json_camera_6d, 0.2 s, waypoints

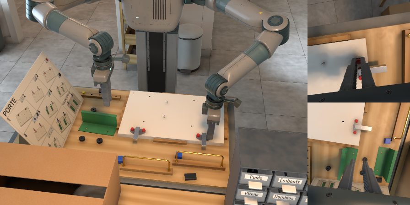R -181 -7 1442, 1 76 65, -14 64 -75, 21. L 234 134 1525, 0 76 65, -13 64 -75, 11. Base. Camera 1935, -1 -76 -65
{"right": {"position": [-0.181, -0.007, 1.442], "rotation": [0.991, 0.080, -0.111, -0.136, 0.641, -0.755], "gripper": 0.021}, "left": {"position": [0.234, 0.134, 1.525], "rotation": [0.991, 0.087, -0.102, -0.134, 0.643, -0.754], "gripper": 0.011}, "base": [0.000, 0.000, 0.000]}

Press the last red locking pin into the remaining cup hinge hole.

{"right": {"position": [-0.181, -0.007, 1.442], "rotation": [0.991, 0.080, -0.111, -0.136, 0.641, -0.755], "gripper": 0.021}, "left": {"position": [0.234, 0.131, 1.523], "rotation": [0.991, 0.085, -0.104, -0.134, 0.638, -0.758], "gripper": 0.026}, "base": [0.000, 0.000, 0.000]}
